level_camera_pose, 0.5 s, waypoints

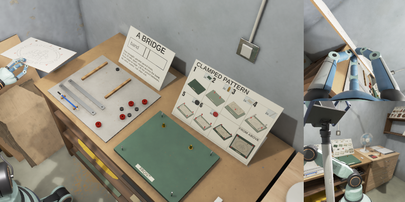R -639 1016 1073, 54 -4 84, 71 -51 -49, 0, tips 0 -6 145, 9 5 147, -5 2 145. Base. Camera 1147, 1 78 63, 100 -1 0
R340754518554496584571449451000t500500500i500500500m500500500 B500500500

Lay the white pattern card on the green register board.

R341754518554495584571449451030t500524483i469482473m528485474 B496509504
